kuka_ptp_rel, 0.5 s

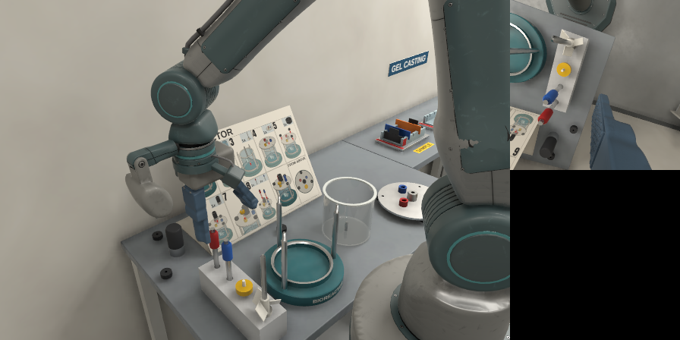R joints -34 8 125 0 48 34, 362 221 280, 0 0 -100, 0 100 0, 90. Torso joints 249. Base. Camera -100 491 698, 67 -56 -49, -66 -75 -4

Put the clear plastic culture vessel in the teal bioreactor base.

PTP_REL {A1 0.02, A2 0.30, A3 0.08, A4 0.00, A5 -0.37, A6 -0.02}
SET_torso({t1 -35.6})
